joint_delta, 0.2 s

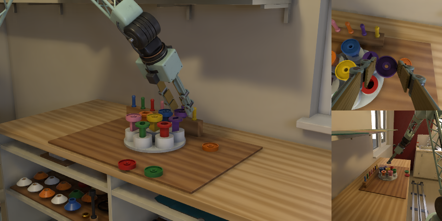R joints 64 29 105 50 41 -102, 535 -659 1048, 57 -1 -82, 0 -100 1, 58. Torso joints 43. Base. Camera -573 -1493 1423, 75 61 -27, 63 -78 0

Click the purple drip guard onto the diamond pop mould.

R473483522508490513491 B500500500
